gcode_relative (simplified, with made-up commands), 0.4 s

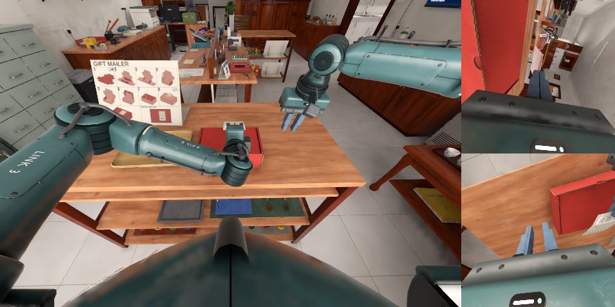R 512 -185 188, 19 7 -98, 1 100 7, 20. L 531 -11 161, 98 0 -21, 21 0 98, 0. Base. Head 0 46. Camera 111 0 476, 70 0 -71, 0 -100 0

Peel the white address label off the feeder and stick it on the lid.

T1 G91 G1 X72.9 Y58.1 Z8.2 A-2.7 B1.5 C0.4 S19.5
T2 G91 G1 X2.3 Y1.0 Z-40.2
